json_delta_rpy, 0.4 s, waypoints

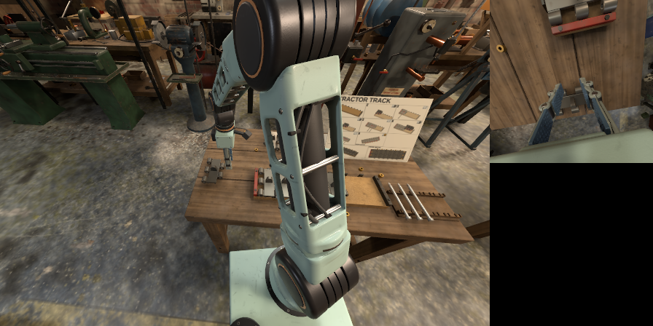R 460 162 101, -1 -1 -100, -100 10 1, 40. Base. Camera -3 129 641, 64 -5 -77, -8 -100 0

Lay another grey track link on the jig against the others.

{"arm": {"position": {"x": 22.9, "y": 82.4, "z": -16.2}, "rotation": {"roll": 0.2, "pitch": -0.2, "yaw": 1.0}}, "base": {"forward": -0.1, "left": -0.2, "turn_left": 0.0}}
